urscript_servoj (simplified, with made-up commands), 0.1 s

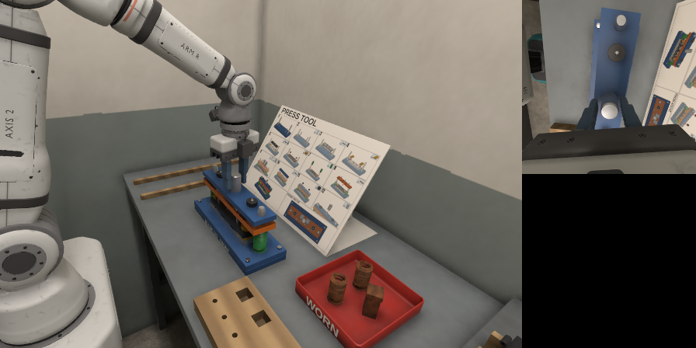R joints -6 8 116 1 56 83, 481 46 153, 0 1 -100, 97 22 0, 38. Torso joints 410. Base. Camera 187 -529 490, 48 76 -44, 85 -52 4
servoj([-0.1056, 0.1429, 2.0175, 0.0097, 0.9806, 1.4467])
rq_move(168)
set_torso([0.410])
set_base([0.000, 0.000, 0.0000])

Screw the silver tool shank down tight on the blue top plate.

servoj([-0.1084, 0.1111, 1.9781, 0.0032, 1.0465, 1.3691])
rq_move(75)
set_base([0.000, 0.000, -0.0002])
